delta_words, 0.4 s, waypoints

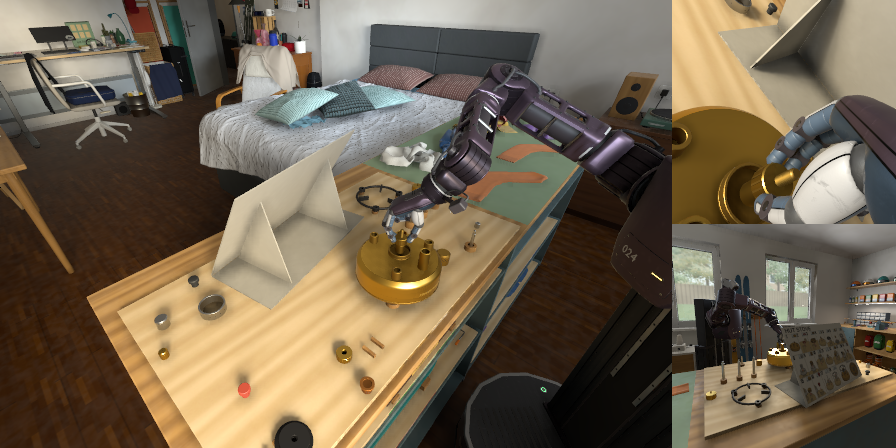R 137 430 561, 0 100 -1, -96 0 27, 20, tips 13 24 104, 20 56 105, 5 56 105, -8 35 48, -18 34 43. Base. Camera 573, -1 58 82, 100 1 0

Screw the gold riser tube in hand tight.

R away 1 cw 20 close 14t500514496i499493498m500494498r499501499l500501499 B500500500
